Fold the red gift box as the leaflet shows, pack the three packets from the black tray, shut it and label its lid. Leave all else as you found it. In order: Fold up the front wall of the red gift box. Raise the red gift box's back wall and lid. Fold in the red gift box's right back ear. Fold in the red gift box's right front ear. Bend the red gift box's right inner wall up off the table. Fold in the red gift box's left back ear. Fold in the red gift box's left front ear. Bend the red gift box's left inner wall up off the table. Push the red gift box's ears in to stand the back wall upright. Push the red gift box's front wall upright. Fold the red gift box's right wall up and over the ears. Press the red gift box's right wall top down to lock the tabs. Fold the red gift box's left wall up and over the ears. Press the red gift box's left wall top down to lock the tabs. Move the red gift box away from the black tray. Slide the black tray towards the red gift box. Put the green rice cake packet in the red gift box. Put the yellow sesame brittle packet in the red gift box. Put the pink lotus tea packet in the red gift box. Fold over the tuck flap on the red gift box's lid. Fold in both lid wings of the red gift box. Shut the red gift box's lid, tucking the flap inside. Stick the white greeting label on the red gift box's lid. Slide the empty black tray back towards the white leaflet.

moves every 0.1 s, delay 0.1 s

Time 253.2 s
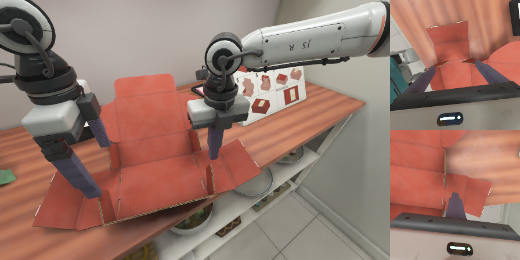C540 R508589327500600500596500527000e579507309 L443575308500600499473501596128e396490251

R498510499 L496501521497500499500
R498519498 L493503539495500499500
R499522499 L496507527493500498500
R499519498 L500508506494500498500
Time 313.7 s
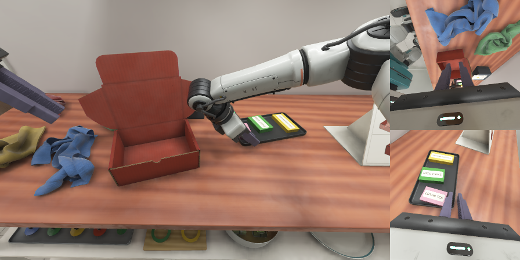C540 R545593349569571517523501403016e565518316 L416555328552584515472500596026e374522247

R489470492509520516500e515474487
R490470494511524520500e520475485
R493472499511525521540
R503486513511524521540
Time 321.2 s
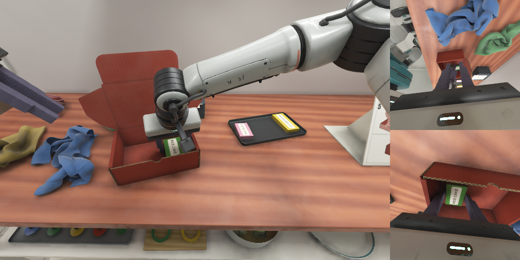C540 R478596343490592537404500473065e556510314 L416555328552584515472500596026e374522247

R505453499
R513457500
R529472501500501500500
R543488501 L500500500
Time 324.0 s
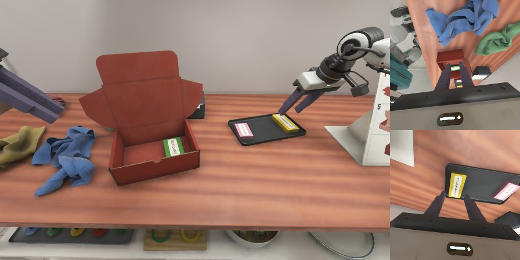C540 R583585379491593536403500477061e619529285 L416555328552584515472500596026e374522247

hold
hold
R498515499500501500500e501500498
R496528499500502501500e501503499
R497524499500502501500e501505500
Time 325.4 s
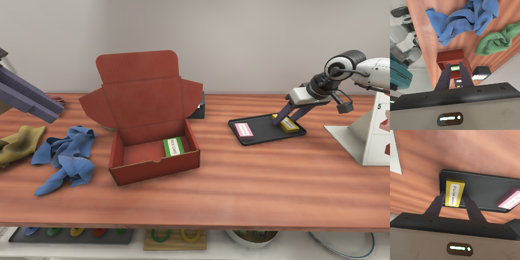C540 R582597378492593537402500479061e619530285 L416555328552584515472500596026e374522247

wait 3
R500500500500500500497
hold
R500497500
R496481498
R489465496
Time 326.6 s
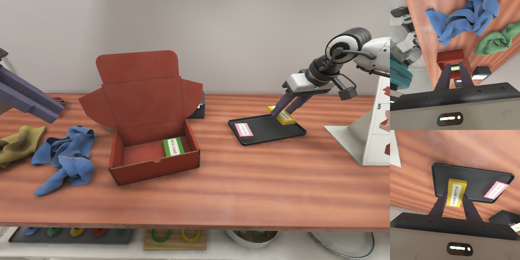C540 R571585374491593537402500478048e618527286 L416555328552584515472500596026e374522247

R452493483e487484512
R451492483
R451493482500499500500
R452493482
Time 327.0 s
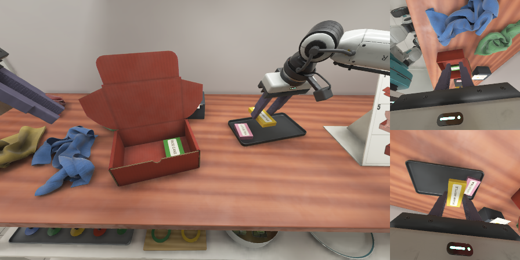C540 R550581367492592537403500478048e612521292 L416555328552584515472500596026e374522247

R452492483e476482516
R452493483e472481516
R452493483500499501500e471482515
R453493483
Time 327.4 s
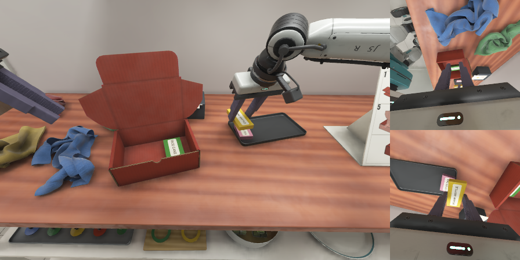C540 R529578359492592537403501477048e601513299 L416555328552584515472500596026e374522247

R453493483
R453496484499499500500
R454497486
R455499487500499500500e461489509
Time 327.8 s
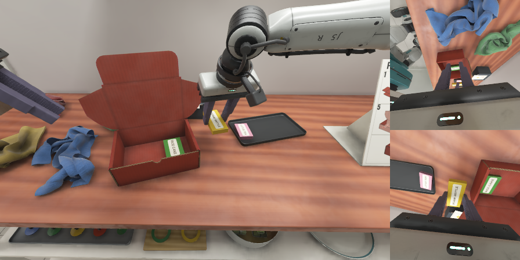C540 R508576351491593537403500476048e586507306 L416555328552584515472500596026e374522247

R455500488e461490507
R456500488500499501500e461493506
R458500488
R459500489500499501500
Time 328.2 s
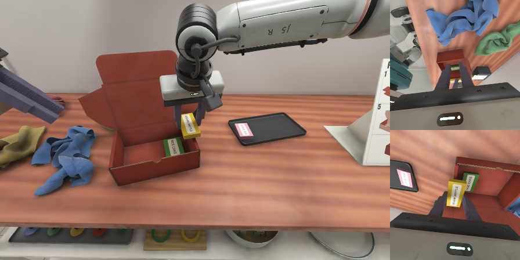C540 R488575346491593536403500475048e567502309 L416555328552584515472500596026e374522247

R461500489
R462500489500499500500
R464500490
R468500491501499501500
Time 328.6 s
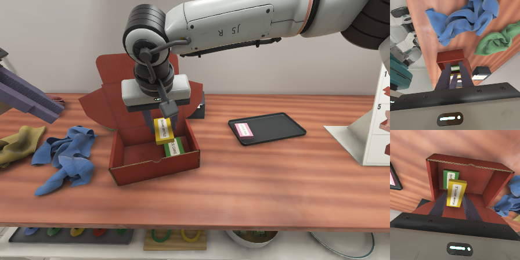C540 R470575341491593536403500474048e551502310 L416555328552584515472500596026e374522247

R481500495
R494500499
R500500500
hold
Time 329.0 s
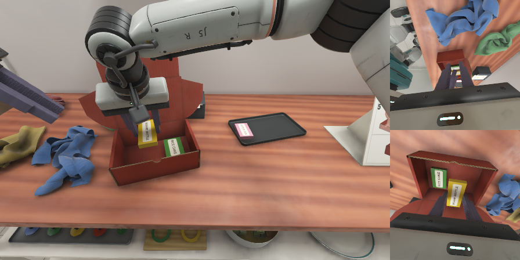C540 R461576338490593537404500473048e542502309 L416555328552584515472500596026e374522247

R500502500
R500518500
R501537500
R500545500e494514506
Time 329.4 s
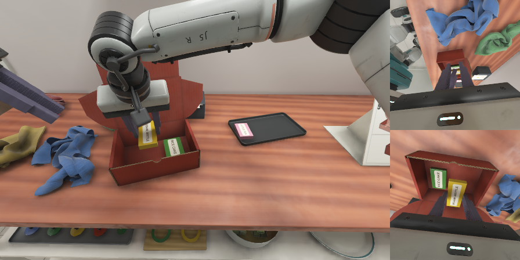C540 R461579338489592537404500473048e542504310 L416555328552584515472500596026e374522248

R500542500
R500528499
R500513499500500500509
R501504500
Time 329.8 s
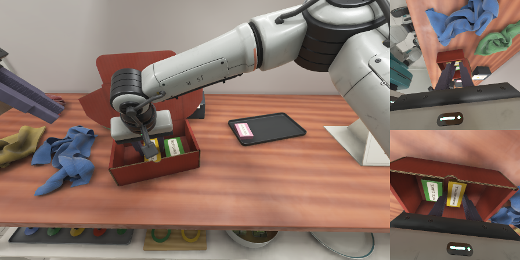C540 R461596338490592537404500473048e540510313 L416555328552584515472500596026e374522247

hold
R500500500
hold
hold
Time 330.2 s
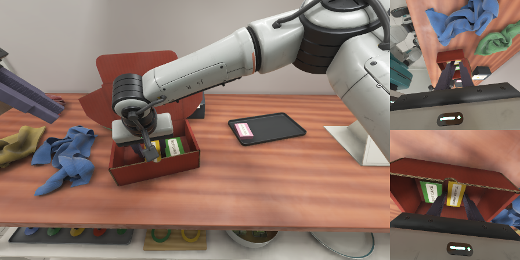C540 R461597338490592537404500473057e540510313 L416555328552584515472500596026e374522247

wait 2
R500497500500498500500
R500480500500492500500
R501461500500486500500
R506453501500483500500
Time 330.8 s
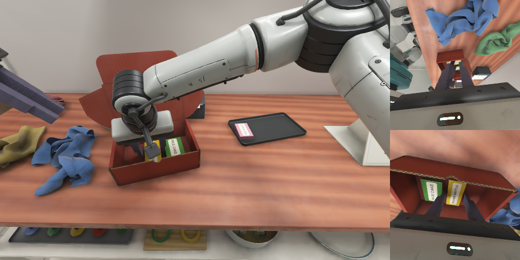C540 R461596338489593536404500470057e542509313 L416555328552584515472500596026e374522247

R512457503500482500500
R526472508500482499500
R540487512500482499532
R548496514499483500500
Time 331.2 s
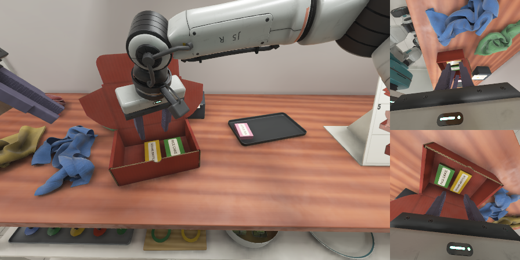C540 R468576340479592532417501444057e556505312 L416555328552584515472500596026e374522247

R549500514499483500500
R548501513500482500500e551515491
R548501513500482499500
R548500514500482499500
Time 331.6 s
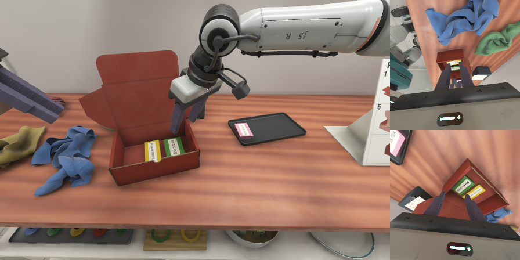C540 R489575346471592524435500424073e581511310 L416555328552584515472500596026e374522247

R547502514500482499500
R545505515500482499500
R542508515500482499500
R540512516500483500500
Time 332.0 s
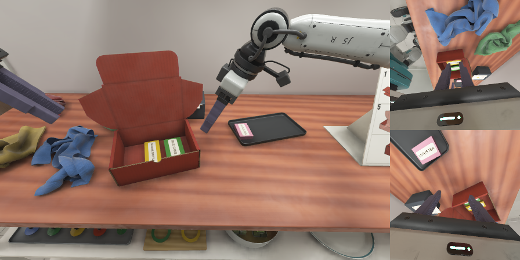C540 R507576351466593517455500411089e598520304 L416555328552584515472500596026e374522247

R538514516501483500500
R536513516501482499500e507508496
R534513515500482499500
R532512514500482499500
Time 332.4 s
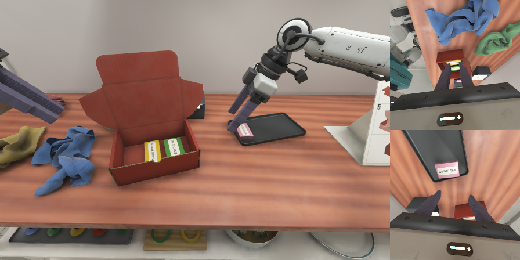C540 R527581359462592506484500401089e604526301 L416555328552584515472500596026e374522247

R529511513501483499500
R517506508501490500500
hold
R501500500500500499500
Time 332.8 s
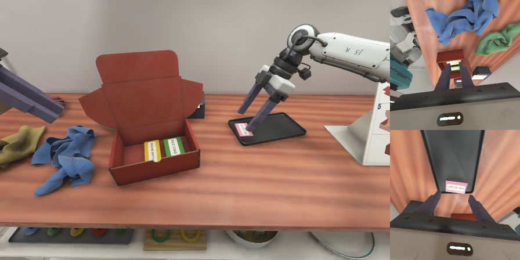C540 R538586364462592498506500400089e604529302 L416555328552584515472500596026e374522247

R500500500
hold
R500502500500500500497
R500514500500499500500
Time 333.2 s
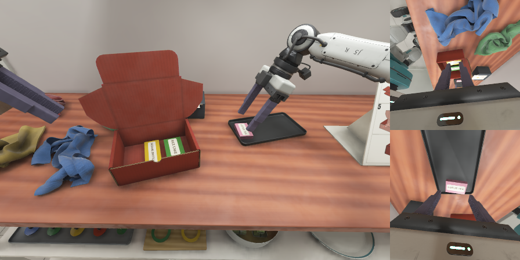C540 R539586364462593498507500400089e603529302 L416555328552584515472500596026e374522247

R500526501
R500527501
R500520500
R500510500
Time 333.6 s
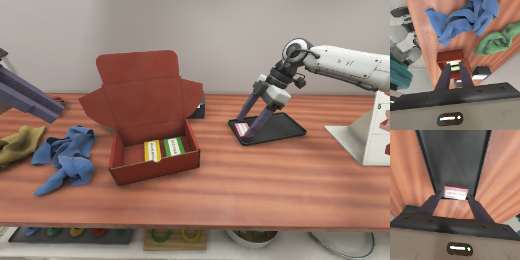C540 R538594364463593497508500400086e604532303 L416555328552584515472500596026e374522247

hold
R500500500
R500500500500500500485
hold
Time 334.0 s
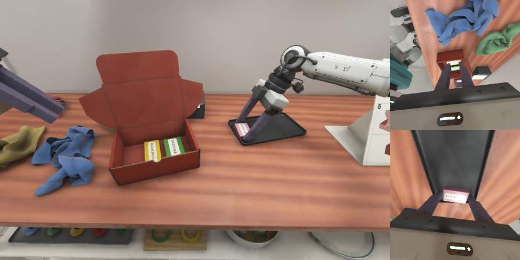C540 R538597364462593497507500400086e604533303 L416555328552584515472500596026e374522247

R500501500
hold
R500501499500500500497
hold
R499497499
R496480498500498500500
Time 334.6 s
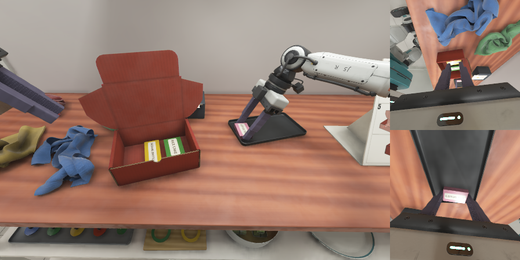C540 R539597364462593497507500400073e604533303 L416555328552584515472500596026e374522247

R490463495e496484501
R477463488500498500500
R465472481500497500500
R459479477500497500500
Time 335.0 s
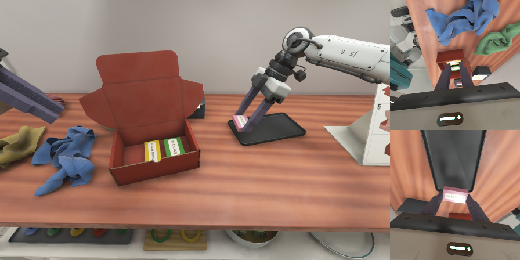C540 R533585362462593497510500400073e602528303 L416555328552584515472500596026e374522248

R457482476500497500500
R454485476500497500500
R453488478e478487511
R451493481500498501500e474488512
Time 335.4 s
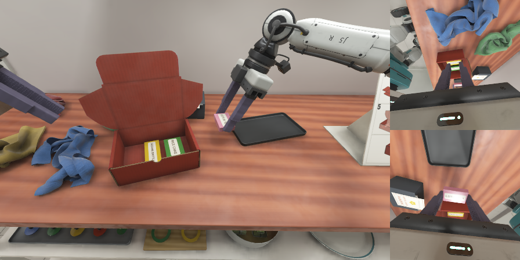C540 R514577351463593495514501401073e596524306 L416555328552584515472500596026e374522247

R450497484500497501500e470493514
R450500486500497500500e466494514
R451501487500497500500e464492512
R452500487500497501500
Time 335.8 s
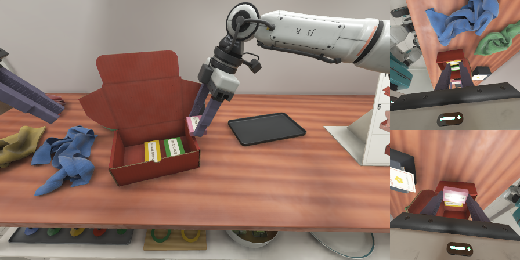C540 R492575343464593494518501402073e583519312 L416555328552584515472500596026e374522247

R453500487500498501500
R454500487500498501500
R456500488500497501500
R458500489
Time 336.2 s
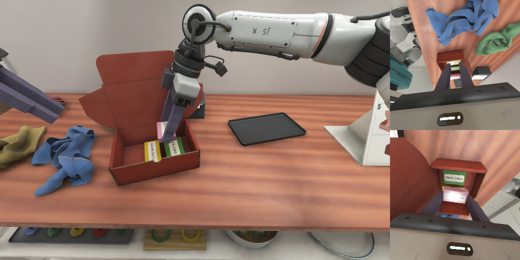C540 R471575338464593492522500402073e566517316 L416555328552584515472500596026e374522247

R460500489500498500500
R462500489500497500500
R466500490
R480500495501499501500
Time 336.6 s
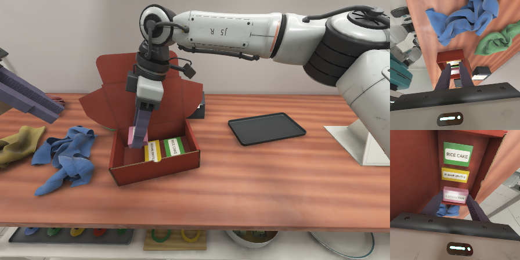C540 R453575333464593490526500403073e549517317 L416555328552584515472500596026e374522247

R494500499
hold
hold
R500519500e501505502
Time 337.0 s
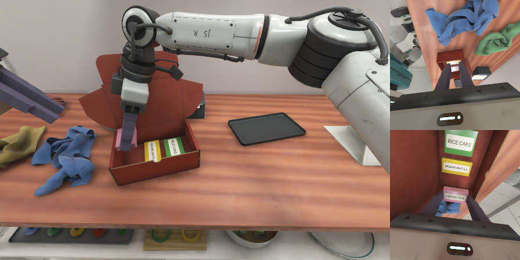C540 R448576331464593491527501404073e545517316 L416555328552584515472500596026e374522247

R501538500e502515505
R502546500e501520506
R501542500e501520505
R500529499e500514503
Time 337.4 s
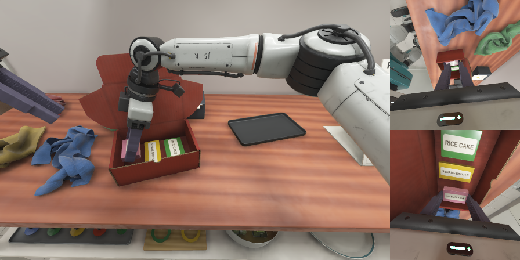C540 R449589331464593491527501404073e545523318 L416555328552584515472500596026e374522247

R500514500500500500509e499505501
R500505500
hold
hold
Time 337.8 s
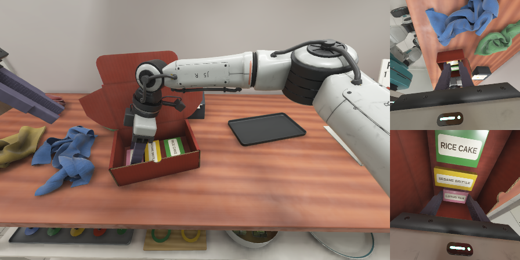C540 R449597331464593491527501404073e545527319 L416555328552584515472500596026e374522247

hold
hold
hold
hold
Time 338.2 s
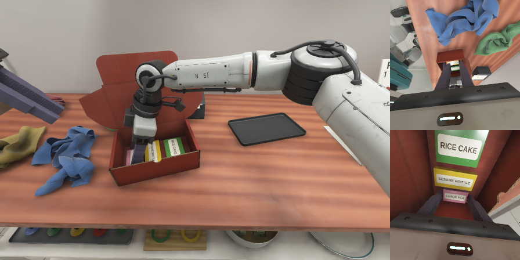C540 R449598331464593491527501404082e545527319 L416555328552584515472500596026e374522247

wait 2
R501497500 L500500501
R502482499 L500498505
R502466498 L500497509500501500500
R503459498 L500496511
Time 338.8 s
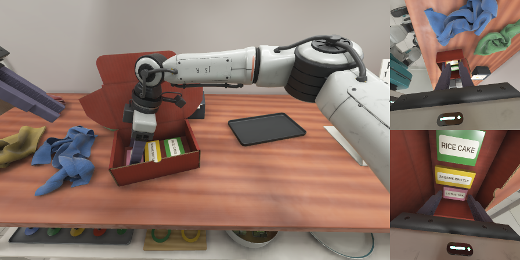C540 R449592331464593491527501404082e546525318 L416555330552584515473500596026e375522248

R505460499499500501460 L499496511500501500500
R513461501498500506460 L499496512
R522461505497500511460 L500496512
R527462507496500513460 L501496512500501500500
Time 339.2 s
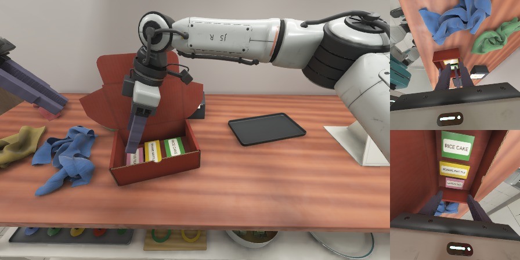C540 R454574331458590489527501404067e551518317 L416553335553584514474500597026e379520254

R527462507496499513460 L500496511
R527463508496499513460e540503494 L499497510
R527463509496500513500 L499497509500501500500
R526463512496500513500 L500497508
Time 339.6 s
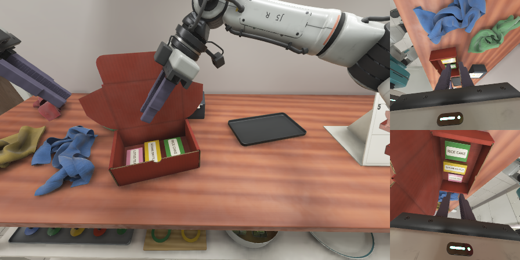C540 R466557334441579484527501404016e571519316 L415551340553584513475501597026e384519259

R525465516496499513500 L502499506
R524466519496500513500 L508506505500500500500
R524467521496500512500 L517513506
R524467523497500510500 L526519506
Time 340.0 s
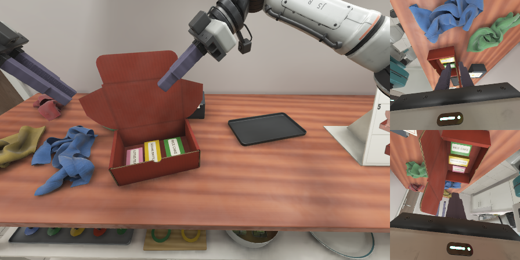C540 R475543341428566480527501404000e583523313 L417551342553584512476501597026e387519263

R521468525498500507500 L531524507500499500500
R511470527 L533526507500498500500
R499474530 L532526508500498500500
R489484532 L531526508
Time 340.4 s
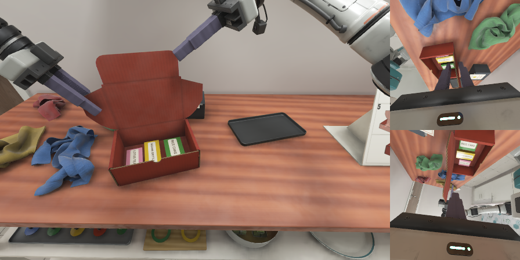C540 R484529352421557478527501404000e580522314 L430561345553584513475501597026e386523264

R482494531 L529525508500499500474
R473503520 L519516506
R464509506
R461511496 L500499500501499499500
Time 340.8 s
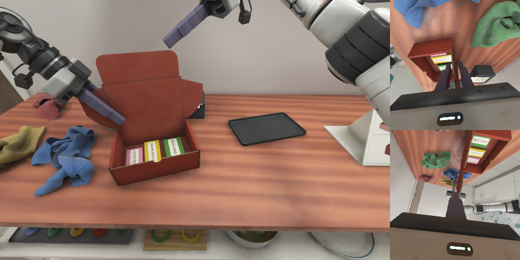C540 R475526363421557478527500404000e560517316 L442571348552584513473501596018e389527267

R463510490
R480506479e517503500
R500503469
R510505468
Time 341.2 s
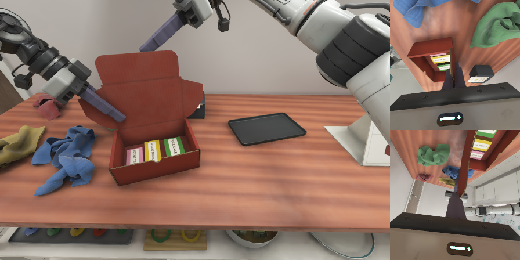C540 R463529357421558478527501404000e558518317 L442571348552584514473501596003e389527267

R509512472
R506520477
R505526482
R504530487
